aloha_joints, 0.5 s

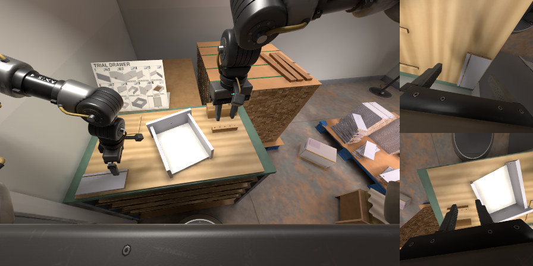R joints 125 13 -107 111 -69 29 -5, 455 -86 1187, 0 0 -100, -23 97 0, 42. L joints 110 34 -129 134 -75 -3 -76, 379 339 1007, -4 29 -96, -98 -19 -1, 108. Torso joints 825. Base. Head 0 52. Camera 125 0 1514, 61 0 -79, 0 -100 0
[1.922, 0.601, -2.257, 2.332, -1.317, -0.044, -1.325, 0.99, 2.187, 0.228, -1.869, 1.932, -1.210, 0.509, -0.090, 0.38, 0.825, 0.000, 0.000, 0.000, 0.000, 0.909]

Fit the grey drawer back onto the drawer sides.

[1.771, 0.629, -2.370, 2.397, -1.315, -0.283, -1.297, 0.99, 2.186, 0.229, -1.869, 1.935, -1.209, 0.506, -0.088, 0.38, 0.826, 0.000, 0.000, 0.000, 0.000, 0.909]
